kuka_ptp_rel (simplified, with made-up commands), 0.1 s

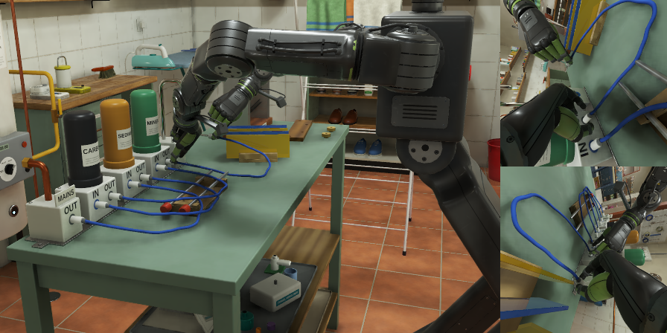R joints 85 54 -102 91 111 -28 -80, 582 -205 83, 58 0 -81, 1 100 0, 2, tips 15 35 124, 16 60 125, 6 45 62, -10 43 56, -22 42 51. L joints 96 9 -125 67 -56 15 119, 626 -40 61, 51 0 -86, -1 100 0, 19, tips 15 -23 124, 15 -71 125, 7 -44 74, -10 -40 66, -22 -39 59. Torso joints 434. Base. Camera -14 1267 474, 30 -91 -29, -95 -32 -1

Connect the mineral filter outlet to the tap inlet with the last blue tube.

R: PTP_REL {A1 1.71, A2 -1.59, A3 -1.34, A4 0.31, A5 -1.70, A6 0.53, A7 3.42}
R: GRIP(0.0)
L: PTP_REL {A1 3.39, A2 2.96, A3 -0.75, A4 4.84, A5 -1.18, A6 -0.09, A7 2.14}
SET_torso({t1 -5.2})
